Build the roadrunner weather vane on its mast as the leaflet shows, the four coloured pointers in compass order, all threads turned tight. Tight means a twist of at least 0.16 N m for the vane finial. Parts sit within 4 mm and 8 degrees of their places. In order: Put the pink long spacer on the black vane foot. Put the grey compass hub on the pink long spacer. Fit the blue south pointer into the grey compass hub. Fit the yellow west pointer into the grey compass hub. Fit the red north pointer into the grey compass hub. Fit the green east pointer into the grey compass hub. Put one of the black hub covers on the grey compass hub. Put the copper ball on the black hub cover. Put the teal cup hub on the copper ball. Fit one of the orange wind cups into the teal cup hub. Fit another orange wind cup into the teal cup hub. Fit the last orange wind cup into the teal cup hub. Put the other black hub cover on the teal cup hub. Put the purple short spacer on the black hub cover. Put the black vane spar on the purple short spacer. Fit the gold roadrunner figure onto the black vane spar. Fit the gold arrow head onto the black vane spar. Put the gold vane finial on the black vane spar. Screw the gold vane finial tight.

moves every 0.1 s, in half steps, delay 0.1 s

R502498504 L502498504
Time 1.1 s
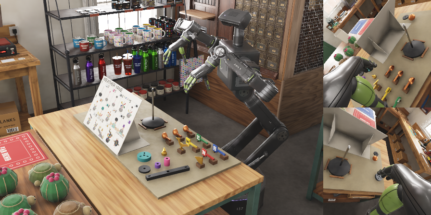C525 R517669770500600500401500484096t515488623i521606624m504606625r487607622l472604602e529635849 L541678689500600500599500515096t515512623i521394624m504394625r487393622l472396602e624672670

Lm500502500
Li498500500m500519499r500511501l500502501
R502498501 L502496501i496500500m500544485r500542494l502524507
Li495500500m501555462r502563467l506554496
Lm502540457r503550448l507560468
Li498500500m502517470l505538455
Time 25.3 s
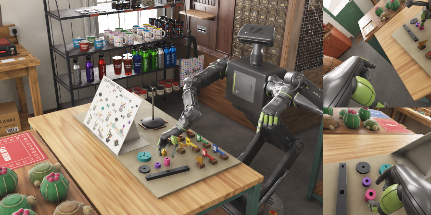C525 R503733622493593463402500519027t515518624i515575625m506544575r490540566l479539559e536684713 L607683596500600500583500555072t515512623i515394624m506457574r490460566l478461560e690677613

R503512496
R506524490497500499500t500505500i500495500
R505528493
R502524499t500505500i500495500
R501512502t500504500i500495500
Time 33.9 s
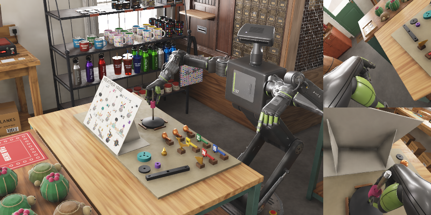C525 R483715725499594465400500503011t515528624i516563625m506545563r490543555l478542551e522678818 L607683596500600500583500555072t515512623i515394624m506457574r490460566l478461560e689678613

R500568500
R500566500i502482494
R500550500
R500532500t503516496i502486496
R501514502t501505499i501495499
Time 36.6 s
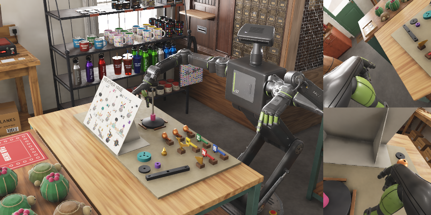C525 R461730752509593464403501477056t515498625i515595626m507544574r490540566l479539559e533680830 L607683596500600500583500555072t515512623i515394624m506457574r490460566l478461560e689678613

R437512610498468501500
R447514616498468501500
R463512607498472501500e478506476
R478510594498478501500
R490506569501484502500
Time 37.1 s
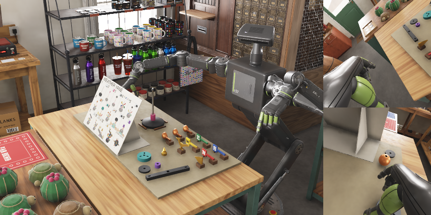C525 R445734781519592467413501451057t515498624i515596626m507544574r490540566l479539559e529682826 L607683596500600500583500555072t515512623i515394624m506457574r490460566l478461560e689678613

R498506547501490502500
R502500524
hold
R501498502
hold
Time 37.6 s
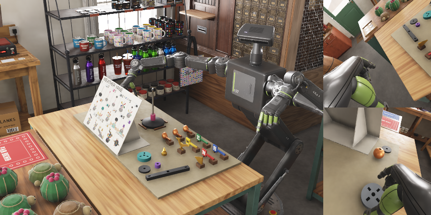C525 R444735793520593468417499445057t515498624i515596626m507544574r490540566l479539559e527683823 L607683596500600500583500555072t515512623i515394624m506457574r490460566l478461560e689678613

hold
R502510499
R502526499t500503500i500498500
R500532500t500505500i500496500
R500528500
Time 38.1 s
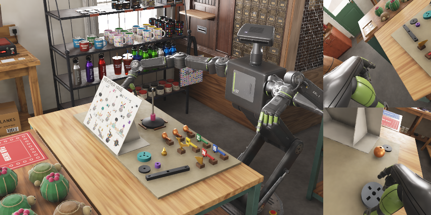C525 R444738792521593468417500445056t515498624i515595626m507544574r490540566l479539559e527684823 L607683596500600500583500555072t515512623i515394624m506457574r490460566l478461560e689678613

R501516497498498501500t500504500i500497500
R502506499t500504500i500497500
Rt500504500i500497500
Rt500504500i500497500
Rt500504500i500497500
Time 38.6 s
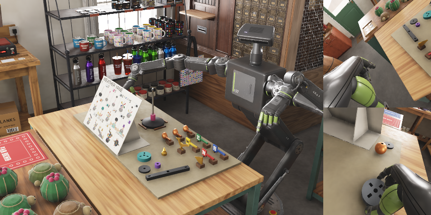C525 R444743792520592468417499444045t515506624i515589626m507544574r490540566l479539559e526686822 L607683596500600500583500555072t515512623i515394624m506457574r490460566l478461560e689678613

Rt500504500i500496500
Rt500499500
Rt500503500i500498500
Rt500512500i500489500m500500498r500500498l500501498
Rt501522498i501481499m500500497r500500497l500500497
Rt502524497i502478498m500500497
R500496500t502524497i502477497m500500497r500500497l501500498
R500484500i502476497m500500497r500500497l501501498
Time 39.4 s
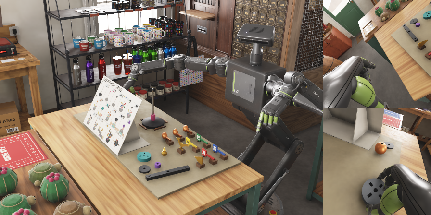C525 R444743792520592468417499444040t515510625i515586626m507544571r490540563l479539557e526686822 L607683596500600500583500555072t515512623i515394624m506457574r490460566l478461560e689678613

R502470499t501523497m500500497l501501498
R502464499m500500497r500500497l500500498
R502466499
R502476499m500500497r500501497l500500498
hold
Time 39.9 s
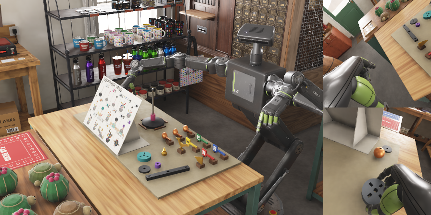C525 R444736792520593468417499444040t515510625i515585626m507544567r490540559l479540554e527684823 L607683596500600500583500555072t515512623i515394624m506457574r490460566l478461560e689678613

Rm500500497l500501498
Rm500501498r499501498
R502496499
hold
R503490496r500501499l500501499
R505474493
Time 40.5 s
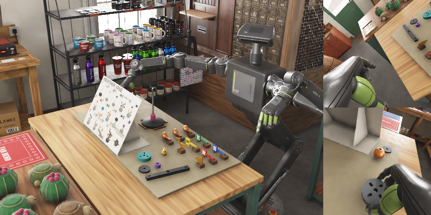C525 R444735792520592468417499444040t515510625i515585626m507545563r490542556l478541551e527683823 L607683596500600500583500555072t515512623i515394624m506457574r490460566l478461560e689678613

R510448485500498500500
R514418476500494500500
R518394467500492500500
R521384463500492500500
R525380459500492500500e498472496
